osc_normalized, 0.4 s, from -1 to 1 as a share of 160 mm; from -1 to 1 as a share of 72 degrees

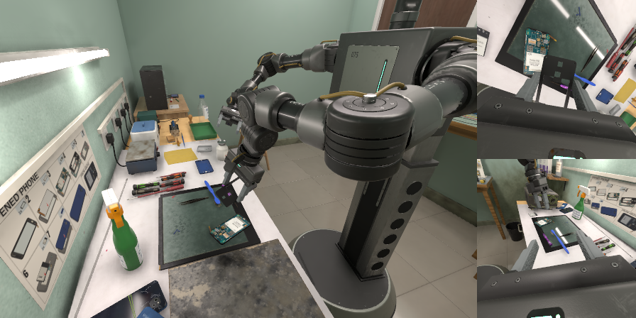R 540 -224 199, 29 93 -24, 92 -20 35, 75. L 567 122 128, 30 -19 -94, 49 -81 32, 63. Camera 636 651 521, -14 -87 -48, -99 16 0

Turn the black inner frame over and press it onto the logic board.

[-0.016, -0.441, -0.304, -0.145, 0.230, -0.147, -0.36, 0.021, 0.159, -0.368, 0.257, -0.032, 0.046, -0.11]
